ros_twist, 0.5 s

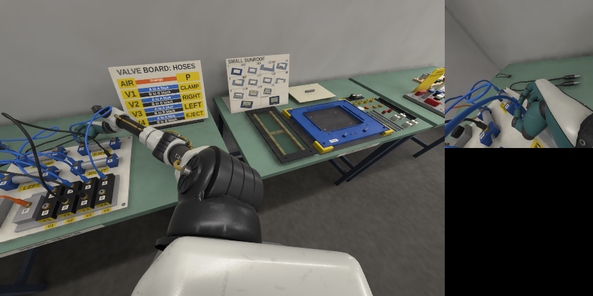R 663 -471 83, 56 76 -34, 80 -59 0, 2, tips 18 34 106, 19 57 108, 7 45 63, -10 43 56, -22 42 51. Base. Head -85 49. Camera 18 -83 577, 3 -65 -76, -100 -9 4

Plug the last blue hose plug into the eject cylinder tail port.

twist: {linear: {x: -0.003, y: 0.005, z: -0.026}, angular: {x: -0.22, y: 0.17, z: 0.00}}
gripper: {position: 0.000}
thumb: {thumb_x: 0.000, thumb_y: 0.000, thumb_z: 0.000}
index: {index_x: 0.000, index_y: 0.000, index_z: 0.000}
middle: {middle_x: 0.000, middle_y: 0.000, middle_z: 0.000}
ring: {ring_x: 0.000, ring_y: 0.000, ring_z: 0.000}
little: {little_x: 0.000, little_y: 0.000, little_z: 0.000}
cmd_vel: {linear: {x: 0.000, y: 0.000}, angular: {z: 0.000}}
head: {pan: 0.00, tilt: 0.00}
